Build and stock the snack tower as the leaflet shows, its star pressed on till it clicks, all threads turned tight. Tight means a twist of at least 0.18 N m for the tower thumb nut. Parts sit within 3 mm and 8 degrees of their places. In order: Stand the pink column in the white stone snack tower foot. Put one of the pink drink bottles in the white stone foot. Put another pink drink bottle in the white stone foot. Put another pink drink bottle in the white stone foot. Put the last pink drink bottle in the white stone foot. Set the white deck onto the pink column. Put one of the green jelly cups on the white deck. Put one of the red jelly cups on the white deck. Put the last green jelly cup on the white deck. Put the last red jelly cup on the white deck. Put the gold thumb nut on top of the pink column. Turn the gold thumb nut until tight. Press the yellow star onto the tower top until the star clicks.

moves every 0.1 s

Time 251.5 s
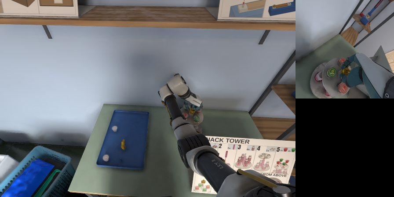C544 R560654384501600501600499502020t517535622i524564625m508576627r490543556l478542551e538616301 E480543

Rt500491501i499507500m499503499r500500501l500500501
Rt499490501i499507499r500499504l500499504
R497500495t499491501i498506499m498497498l501497504
Rt499493501i498504499r500498507l500499504
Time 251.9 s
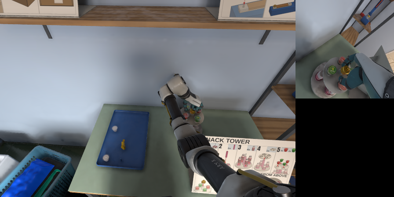C544 R560655384501600501600499502039t516525623i525574625m507584626r490542559l478540554e538616301 E480543

R498500495499494501500t499496501m498493498r500500504
R498500495499474501500i498500500m498492498r500500504l500500502
R498499495499456501500t499499500i497498500m499490497r500500502
R498499496500447500500i498497501m500490498r500500502l500500502
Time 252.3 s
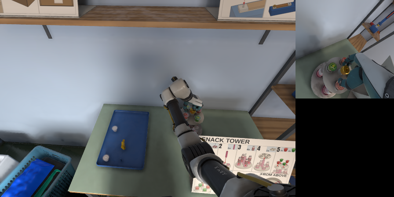C544 R560655384500600500594500535044t515521624i523578625m505582625r490541564l478540556e543622294 E480543

R498499499500444500500i499496500m501491498l500500502
R498500499500444500500i500496500m501491499r500500501
R498499499500445501500i501498500r500499501l501500501
R498499498500444501500i502500500l501500501
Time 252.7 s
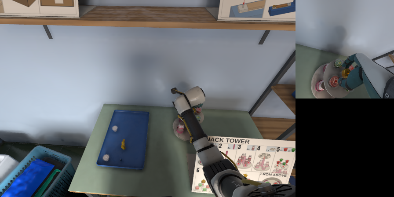C544 R560655384500600500541500591038t515521624i522573625m506574624r490541565l478540558e562627282 E480543

R499498498500445500500m500499500
R500498497500448500500m500501501
R500498498500452501500l500499501
R500498498501469502500m500501501
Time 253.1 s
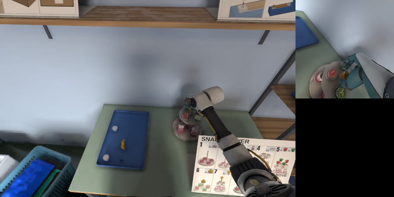C544 R559655384501600499468501595038t515521624i524574625m506573624r490540566l479539559e580619282 E480543

R499497498501487502500
hold
hold
R500499498
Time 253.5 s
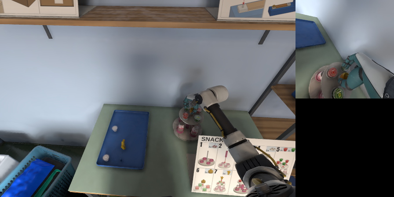C544 R559655384500600500457500590038t515520624i524574625m506574625r490540566l478539560e582617282 E480543

hold
R501500499
R502500499
hold
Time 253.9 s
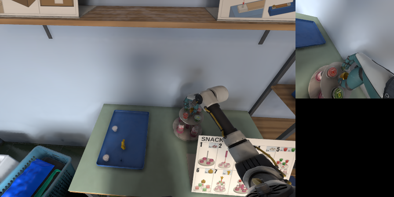C544 R559655384499600500457500590039t515520624i524574625m506574625r490540566l478539560e582617282 E480543

hold
Rt500499500i500498500m500498500
Ri500496500m500496500
Ri500496500
Ri500496500m500496500
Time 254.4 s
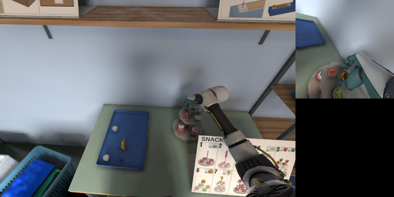C544 R560655384500600500457500590036t515519624i524570625m506570625r490540566l478539560e582617282 E480543

Ri500496500m500496500
Ri500496500m500496500
Ri500496500m500496500
Ri500496500m500496500
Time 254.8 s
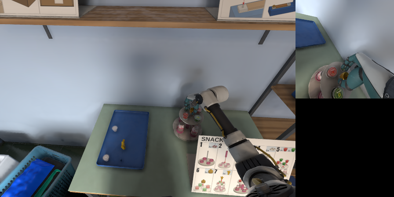C544 R560655384500600500457500590031t515519624i524565625m506565625r490540566l478539560e582617282 E480543

Ri500496500m500496500
Ri500496500m500496500
Ri500496500m500496500
Ri500496500m500496500
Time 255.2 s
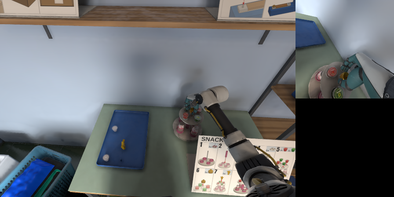C544 R560655384500600500457500590026t515519624i524561625m506561625r490540566l478539560e582617282 E480543

Ri500495500m500496500
Ri500495500m500496500
Ri500495500m500501500
Ri500495500m500501500
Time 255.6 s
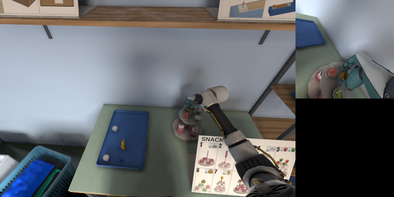C544 R560655384500600500457500590023t515519624i524555625m506559625r490540566l478539560e582617282 E480543

Ri500495500
Rt500506499i499499499m500497499
Rt500511498i499498498m500494498r500500498l501501498
Rt500512499i499498499m500494498r500500497
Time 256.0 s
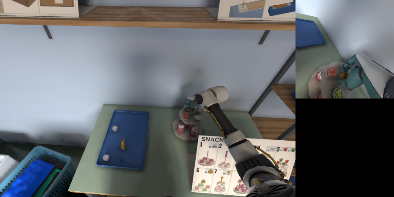C544 R560655384499600500457500590017t516523624i523551624m506559625r490540565l479539559e582617282 E480543

R500498498500501499500t499507500i500499500l501501497
R500498498500514499500r500500497l501500497
R500499499500533500500r500500497
R500499498500545500500t499507499i500498500m499492498l500500498
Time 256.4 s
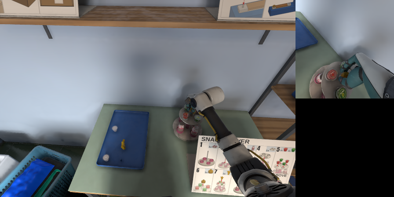C544 R559655384499600499487500599014t515526624i523551624m507559626r490540561l479540556e578620281 E480543

R501499497500551499500t500507499m499490497r500500497l500500498
R501499497500544499500t501508498i499497499m499490497l500500498
R502500496500524499500t501507498i499497499r500501497l500501498
Rt501506498i499497499m499488495l500501498
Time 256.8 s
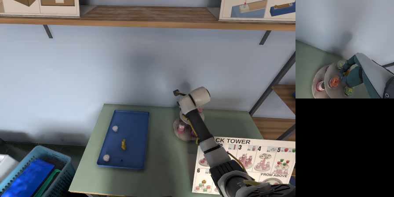C544 R560655385499600501535499594004t516535622i523547624m507560627r490540558l479540553e565626281 E480543

R504501494499502499500t500505498i499498499m499487494r500501498l500501498
Rr500501498l500501498
Rt500503499
R499498498500500500500i500498499r499501499l500501499
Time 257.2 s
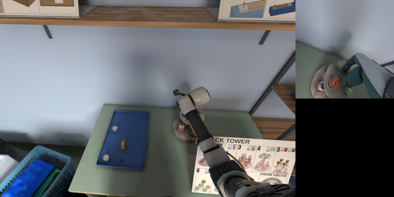C544 R559655385499600501536499593001t516537621i522547624m508559626r490542556l478541551e564626282 E480543

Rr499502499
hold
Rm498489495
hold
Rt500499501i499500500m498491496r500501499l500500499
Rt500492502i501503501m499494497l501500500
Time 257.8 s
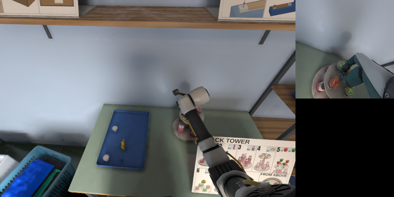C544 R559655385499600502536499593003t515536622i522547624m507560627r490544555l478542550e563626282 E480543

Rr500499502l501499502
Rt500498500i501500500m499491496r500498504l501499503
Rt501507498i499496499m498487495r500499503
Rt501509498r500501500l501500500
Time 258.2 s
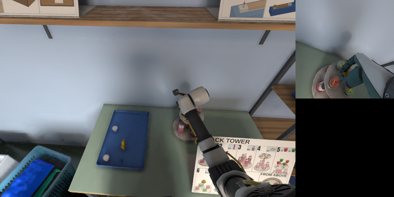C544 R559655385499600502536499593004t516535622i523547624m507560627r490542558l478541553e563626282 E480543

Ri499497499r500501498l500501499
Rl500501498
Rt499495501i500501500m500492496r500501498
Rt499492502i500503501m500494497r500500499
Rr500499501l501499501
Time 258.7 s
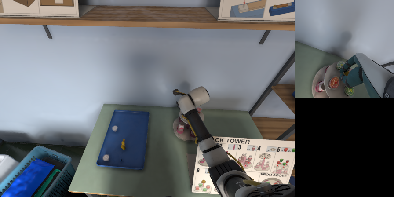C544 R559654385499600502536499593006t515533623i523548624m507560627r490543556l478542551e563626282 E480543

Rt501500500i500501500m499491496r500498503l501499503
Rt501508497i499496498m498487494r500499502l501499502
Rt501509497r500501500l500501500
Rr500501498l500501498
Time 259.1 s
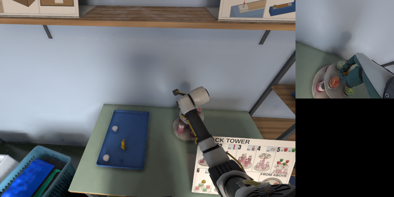C544 R559655385499600502536499593003t516536622i522547623m507560627r490542558l479541553e563626282 E480543

hold
Rt500496502i501501501m499492497r500501498l500501498
Rt500492502i501503501m500494497r500500499l500499500
Rt500494502i501502501m500493497r500499502l501499502
Rt500502499i500499499m499489495
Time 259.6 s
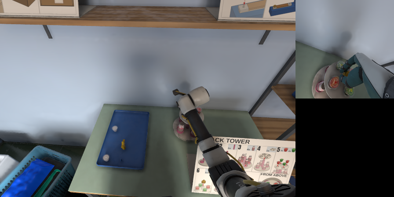C544 R559655385499600502536499593010t516531623i523549624m508561628r490543556l478541551e563626282 E480543

Rt501509497i499496498m498487494r500500501l501500501
Rr500501499l500500499
Rt500505499
Rt500500501i500499500m499490495r499501498l500501498
